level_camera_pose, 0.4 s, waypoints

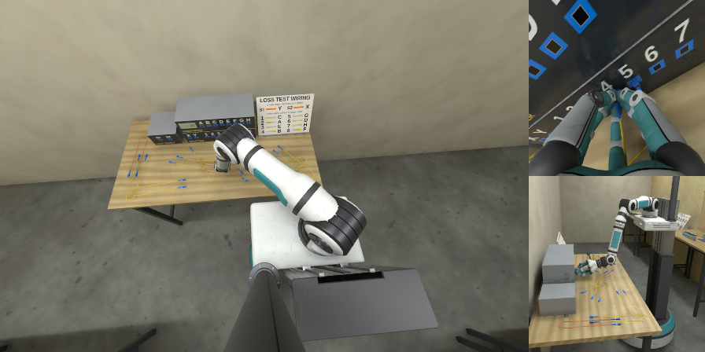R -237 897 669, -8 32 94, 0 95 -32, 8, tips 0 -10 148, 9 -2 147, 7 10 148, -9 11 148, -11 -1 148. Base. Camera 950, 0 91 41, 100 0 0
R441724417492532594500595468008t500500500i500500500m500500500r500500500l500500500 B500500500

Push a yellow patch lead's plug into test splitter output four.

R441724418492532594500595468005t500508494i487501493m504505503r497505502l514500493
